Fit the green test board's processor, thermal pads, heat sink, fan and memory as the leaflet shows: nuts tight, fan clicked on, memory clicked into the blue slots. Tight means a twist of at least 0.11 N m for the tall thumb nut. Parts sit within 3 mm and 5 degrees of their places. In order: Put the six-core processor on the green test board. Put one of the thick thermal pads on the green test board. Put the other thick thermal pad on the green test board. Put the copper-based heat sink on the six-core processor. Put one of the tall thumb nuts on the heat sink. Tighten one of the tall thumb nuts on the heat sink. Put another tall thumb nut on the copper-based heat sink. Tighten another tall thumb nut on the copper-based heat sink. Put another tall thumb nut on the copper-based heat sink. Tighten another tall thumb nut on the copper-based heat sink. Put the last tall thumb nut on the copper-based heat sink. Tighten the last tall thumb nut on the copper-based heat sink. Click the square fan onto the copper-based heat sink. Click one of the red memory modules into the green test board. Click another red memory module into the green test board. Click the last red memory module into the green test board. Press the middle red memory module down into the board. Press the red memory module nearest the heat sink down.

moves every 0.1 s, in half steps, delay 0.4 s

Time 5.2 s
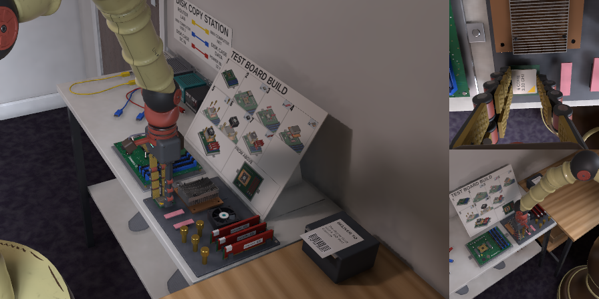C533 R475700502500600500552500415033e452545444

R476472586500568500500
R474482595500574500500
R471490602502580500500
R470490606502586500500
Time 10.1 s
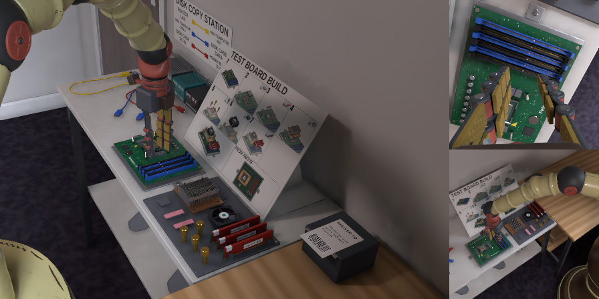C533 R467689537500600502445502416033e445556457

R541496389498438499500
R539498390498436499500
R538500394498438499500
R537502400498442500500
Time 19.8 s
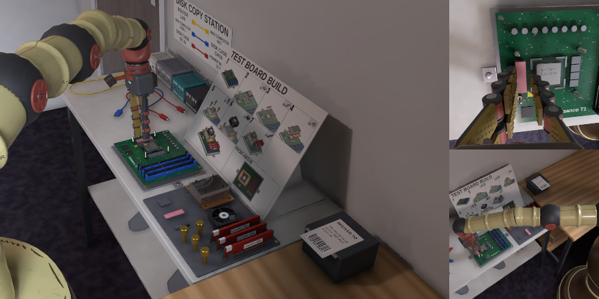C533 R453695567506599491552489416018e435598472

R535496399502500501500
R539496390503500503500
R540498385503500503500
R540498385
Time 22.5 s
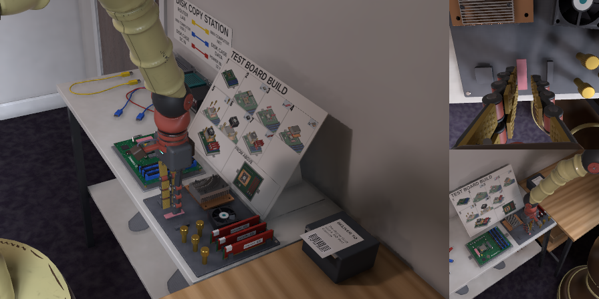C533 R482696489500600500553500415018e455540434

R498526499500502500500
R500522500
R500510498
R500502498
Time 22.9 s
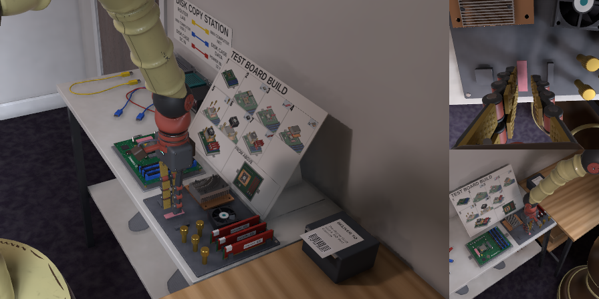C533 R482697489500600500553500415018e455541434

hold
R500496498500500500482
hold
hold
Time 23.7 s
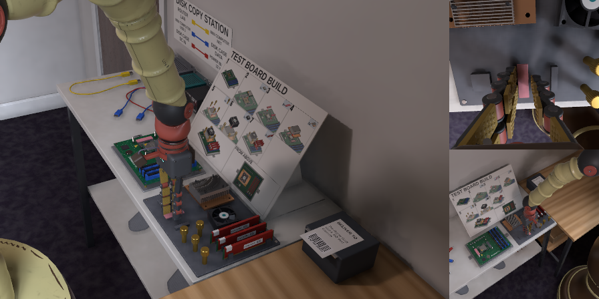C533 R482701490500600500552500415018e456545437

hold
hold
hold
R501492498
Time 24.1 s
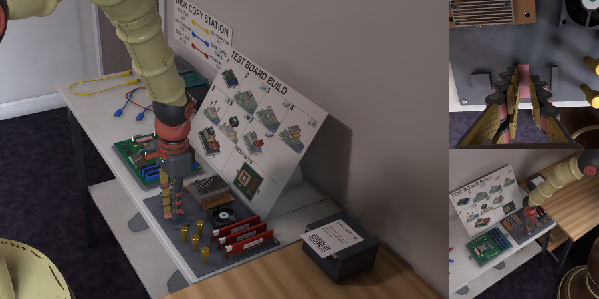C533 R482701490500600500552500415013e456545437

R501488498
hold
R500494498
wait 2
R498482500
R496468509502500500500
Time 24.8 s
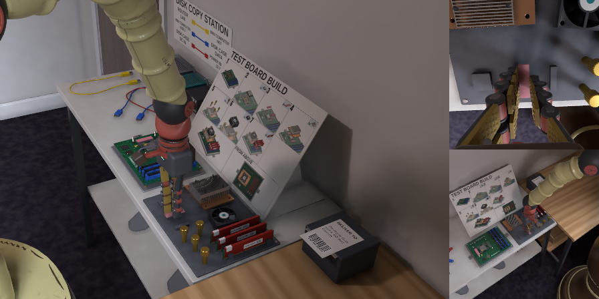C533 R482700490500600500552500415013e456544436

R488456536504500501500
R479458565
R471470592505500503500
R469486607505500503500
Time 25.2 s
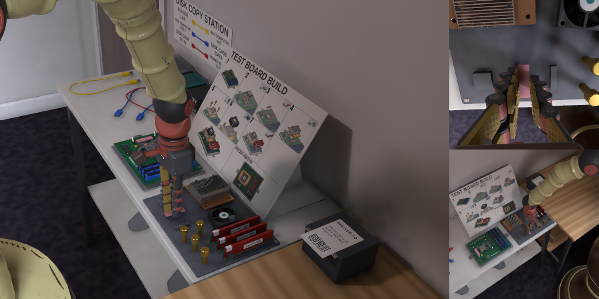C533 R482699490500600500552500415013e456543436

R466496611507500504500
R466496613509500504500
R466496611509498504500
R467496609509500504500
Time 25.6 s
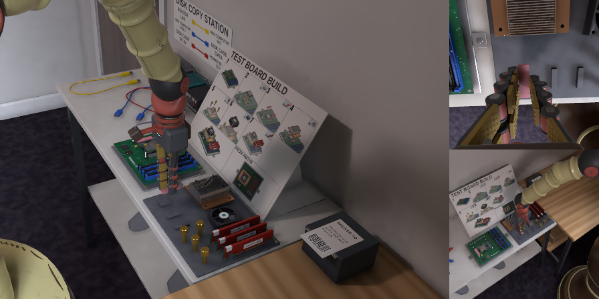C533 R478692504499600502552502415013e453542438

R471496600509500504500
R474498587
R477502574507500502500
R480506563507500502500
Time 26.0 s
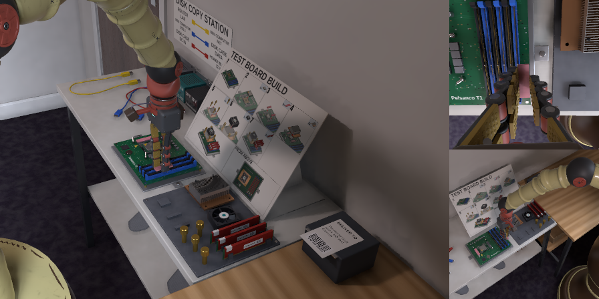C533 R471692527497600506553507415013e449550448

R486510543
R493512522
R497510505
hold
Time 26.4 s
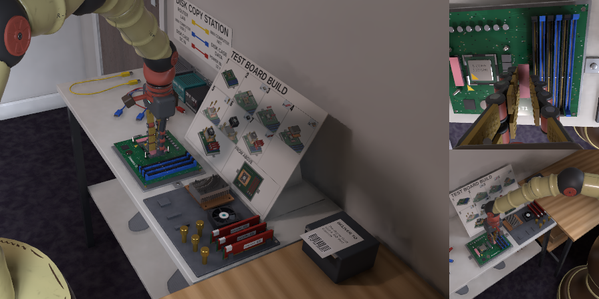C533 R466693545495599510552511415013e447559456

R499498496
hold
hold
R500498498
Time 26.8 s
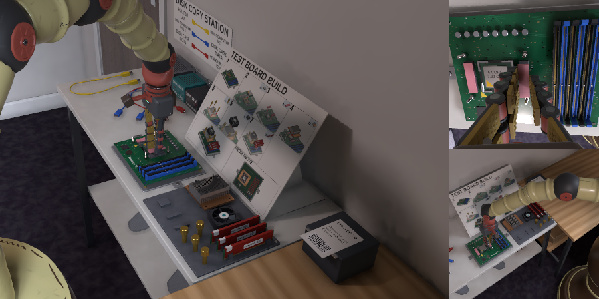C533 R464696550495599511552512416013e446565459

R500500500
R500502500498500499500
R498506499
R497508497
R500508498
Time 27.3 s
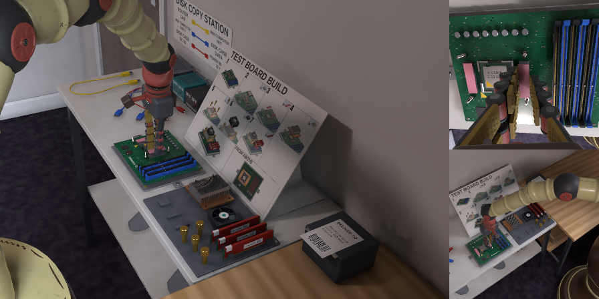C533 R464696550495599511552513416013e446565459

R500502498
hold
R499498496
hold
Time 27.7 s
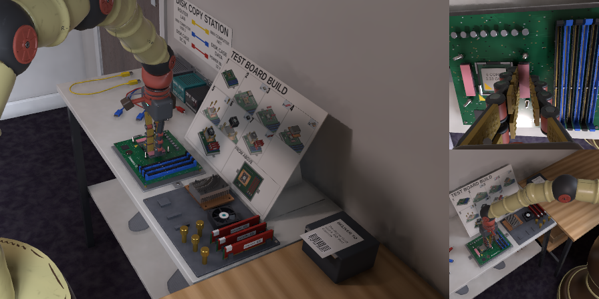C533 R464698550495599510552511415013e446567460

R500496498
hold
hold
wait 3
R500496498502500500510
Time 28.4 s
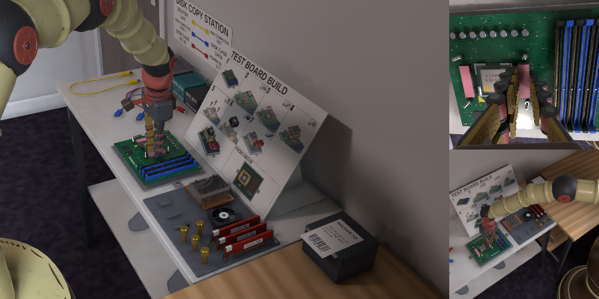C533 R464699550495599510552511415013e446568460

R500496498502500500505
hold
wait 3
R501488494
R502476493
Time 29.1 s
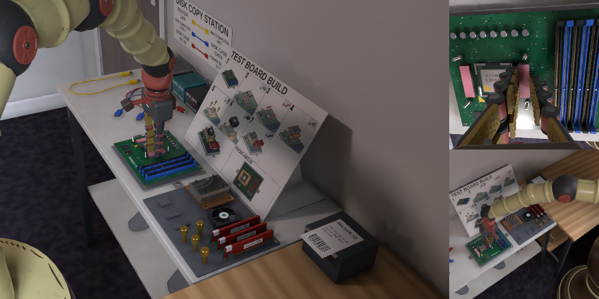C533 R464699550495599511552511415016e446568460

R514462482500500500500
R534452463498500499500
R556452441496500499540
R569460427493500498540
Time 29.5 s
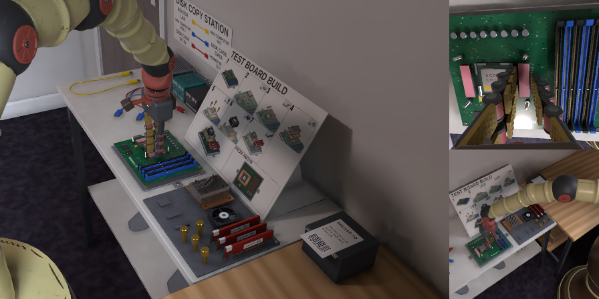C533 R464698550495599511552512415018e446567460

R575476420493500498540
R576484417493500498540
R574486424493500498540
R566488432493500498540
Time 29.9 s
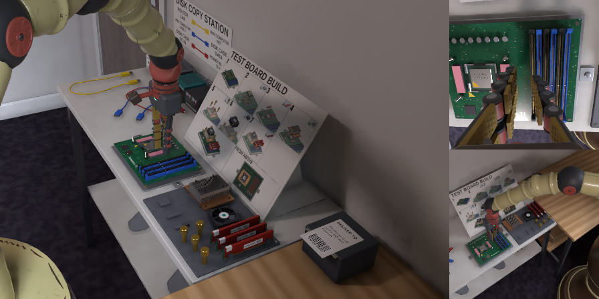C533 R472690543496599509552510415018e449559455

R556492441493500498540
R549492447495498497535
R545494450495500497500
R544498454495500497500
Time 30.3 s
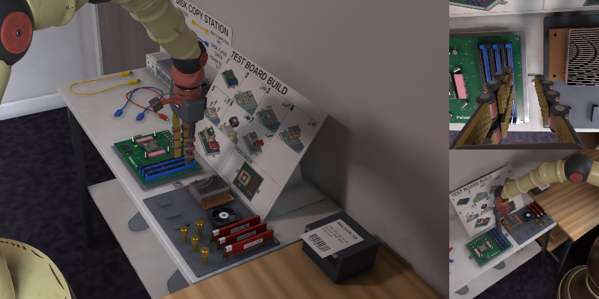C533 R487687527498600505552506415033e456552448

R536504460
R522508472498500499500
R513506485
R504502493
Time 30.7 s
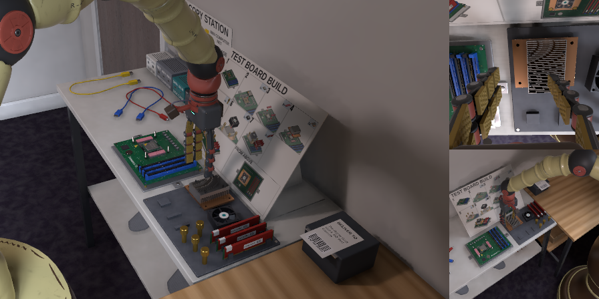C533 R497686517499600502553503415068e461549444

hold
hold
R499506496
R499518496
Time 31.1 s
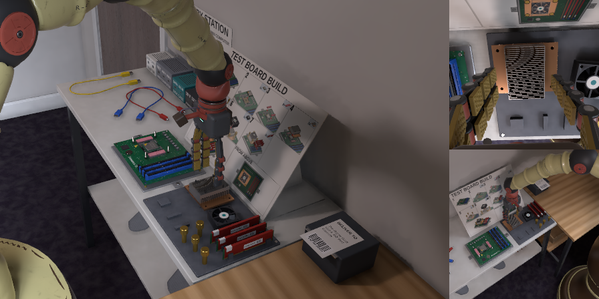C533 R502689513500600501553501415072e464549442

R499530496500498498500
R501534498
R499528496
R499520496
R500506498
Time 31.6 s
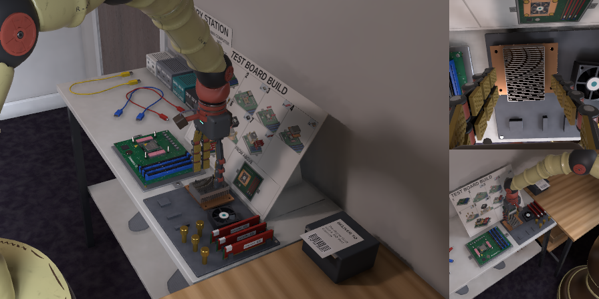C533 R502690512500600501553501415072e464551443

hold
R500496498
R500496498500500500476
hold
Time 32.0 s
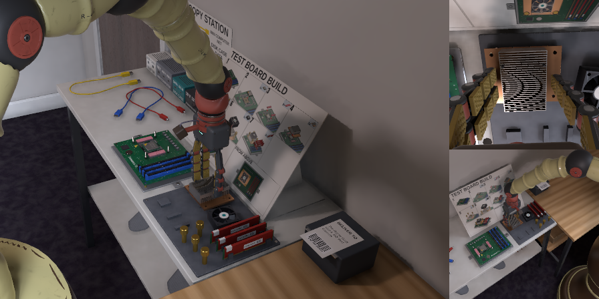C533 R502697512501600500553500415072e465555444

hold
hold
hold
hold
hold
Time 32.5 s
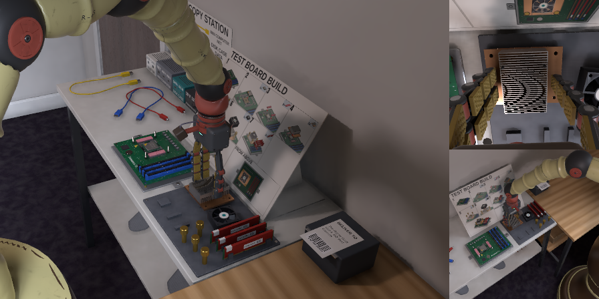C533 R502697512501600500553500415071e465555445

hold
hold
hold
R498482499
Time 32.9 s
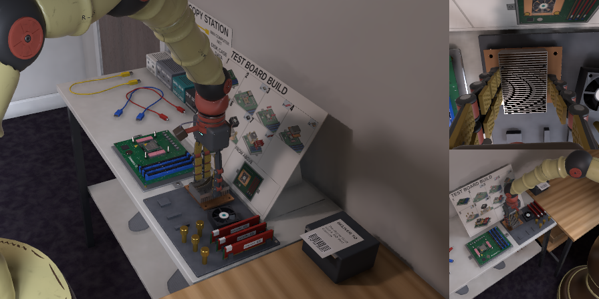C533 R502697512501600500553500416057e465555445

R491468506
R474452529
R452448549
R434456568
R425468578
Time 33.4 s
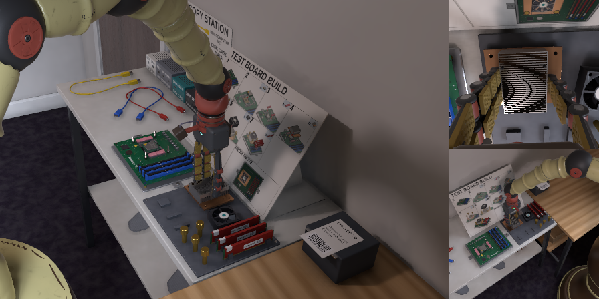C533 R501697512501600500553500416057e465555444

R422476585
R420480586502502501500
R420480586
R420478586
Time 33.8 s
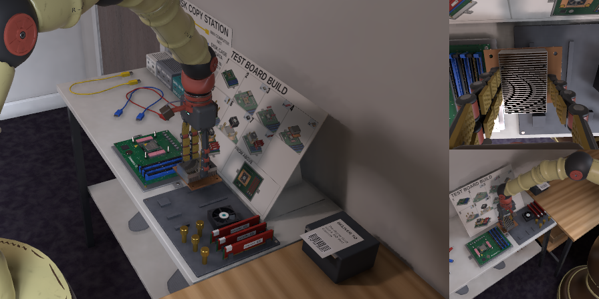C533 R491689523501600500553500415057e459552447

R424480583
R426482578
R436496565
R449506552
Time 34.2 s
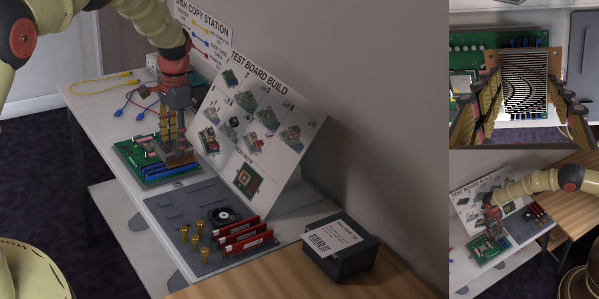C533 R476686541500600500553500415057e450557455

R468516530
R486514512
R498508500
hold
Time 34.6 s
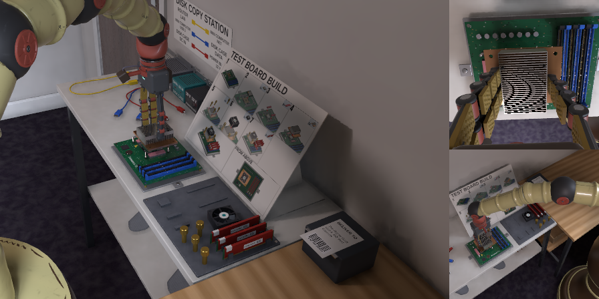C533 R461685557500600500553500415057e442566463

R499494496
R499494496
hold
hold
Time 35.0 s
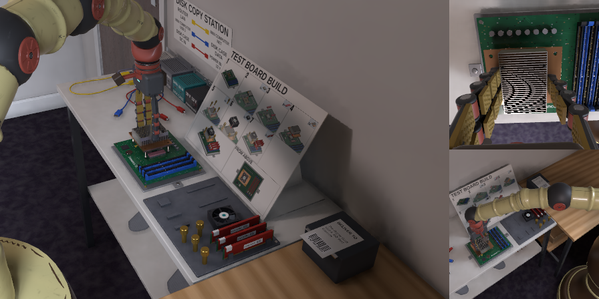C533 R459689560500600501553501415057e441572465

hold
hold
hold
R499492494
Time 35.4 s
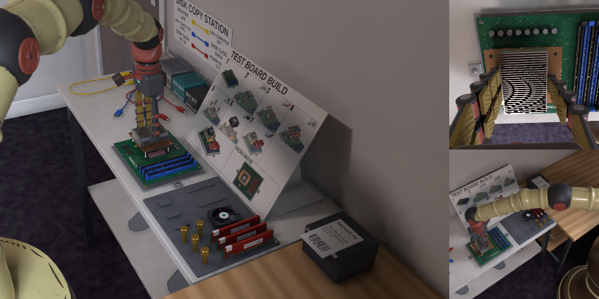C533 R459689560500600501553500415057e441572465

hold
hold
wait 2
R499496496
R499500496
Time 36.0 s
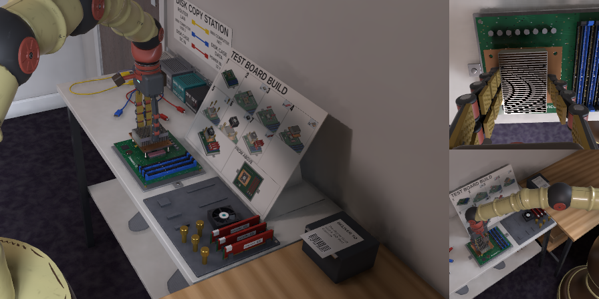C533 R459689559500600501553501415057e441572465

R501502496
R501502496
R499502496
R499502496
R500502498
R500502498
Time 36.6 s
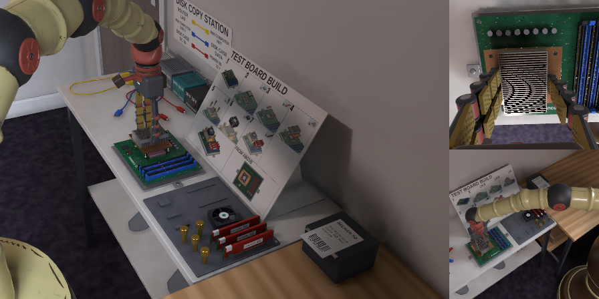C533 R459690559500600501553500415057e441573465

R499502496
R499500496
R499500496
R500500498
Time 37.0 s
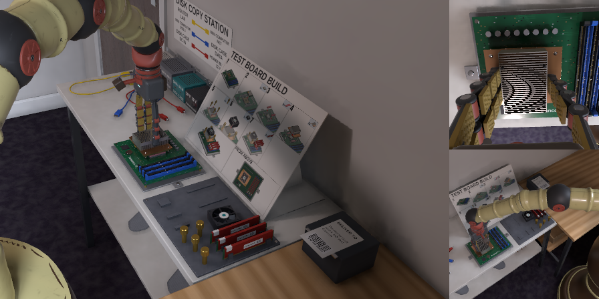C533 R459692559500600501553500415057e441574466

hold
hold
R499494496500500500500
hold
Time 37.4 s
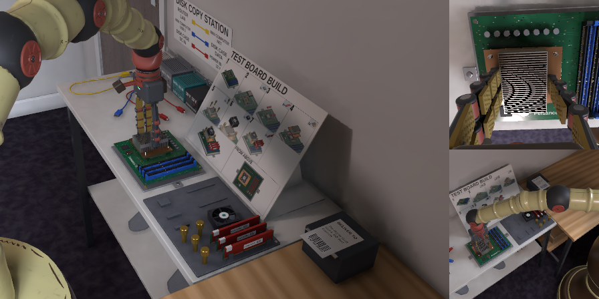C533 R459694559500600500553500415057e441575466

hold
hold
R499492496
hold
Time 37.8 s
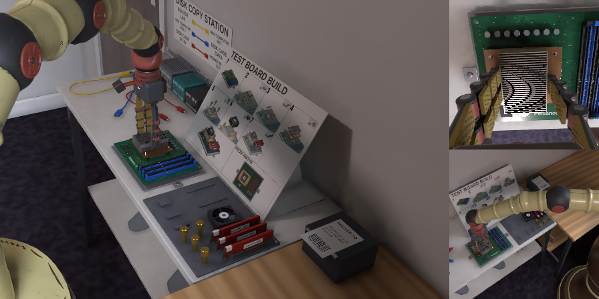C533 R459694560501600500553500415057e441576466

hold
hold
R499492496500500500510
R499494496
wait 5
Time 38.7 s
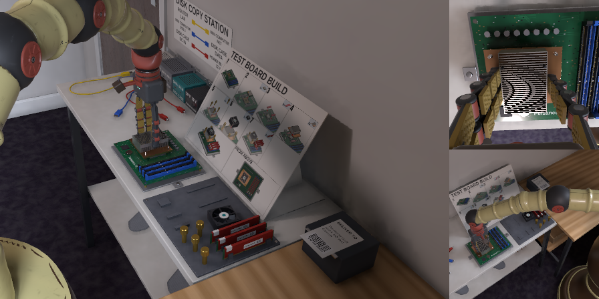C533 R459694560501600500553500415058e441576466

R499490496
R501478496
R501464494502500500500
R502452491502500500460
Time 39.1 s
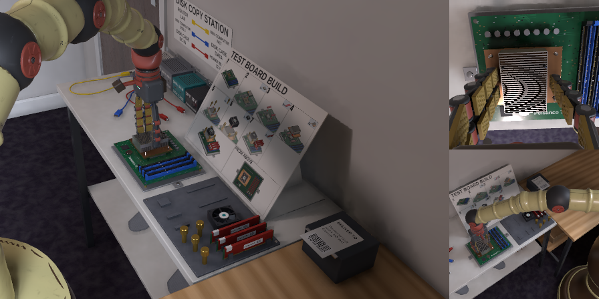C533 R459694560501600500553500415067e441576466

R509456477
R520476454
R533494426
R542496403
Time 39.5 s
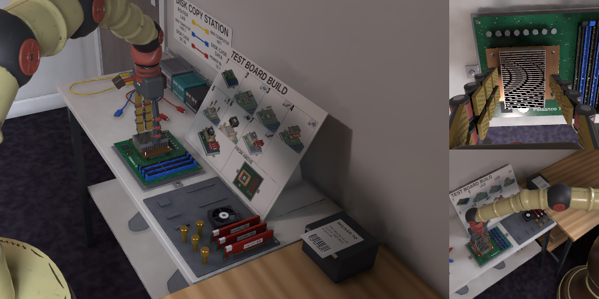C533 R459690559501600501553500415067e441573466

R547494392
R548494387
R549496389498500500500
R551496391
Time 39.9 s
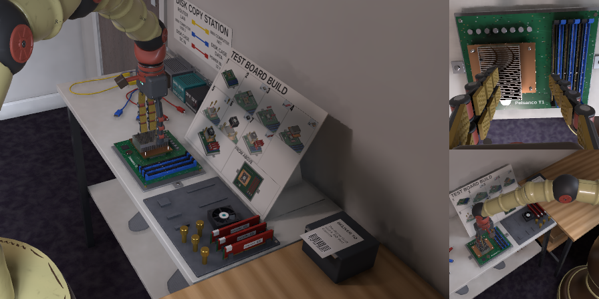C533 R464686549501600501553501415064e442563461

R551498389
R549498389
R549496389
R549496389
